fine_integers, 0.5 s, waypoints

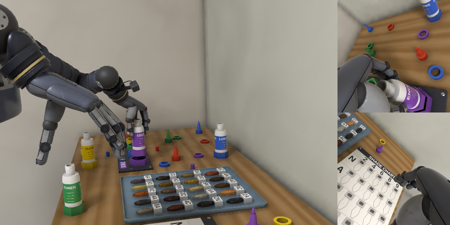R 406 -315 237, 0 0 -100, 96 30 0, 96, tips 15 -12 123, 21 106 124, 4 106 125, -13 107 122, -28 104 102. L 412 318 119, 0 0 -100, -61 -79 -1, 34, tips 16 -19 124, 24 -67 125, 7 -67 125, -10 -43 56, -22 -42 51. Base. Camera 573 -849 395, -5 98 -18, 100 4 -5
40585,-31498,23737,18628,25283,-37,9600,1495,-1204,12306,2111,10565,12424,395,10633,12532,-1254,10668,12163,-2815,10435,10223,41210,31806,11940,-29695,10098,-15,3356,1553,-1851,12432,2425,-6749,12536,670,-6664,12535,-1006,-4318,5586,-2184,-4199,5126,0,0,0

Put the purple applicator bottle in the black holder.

40578,-31474,23752,18627,25281,-38,9600,1492,-1200,12307,2112,10562,12425,393,10631,12533,-1256,10666,12164,-2816,10434,10224,41116,31881,10617,-29701,10104,-12,1907,1740,-4333,11833,2226,-5608,12225,617,-5558,12131,-998,-4279,5578,-2119,-4116,5190,0,0,0
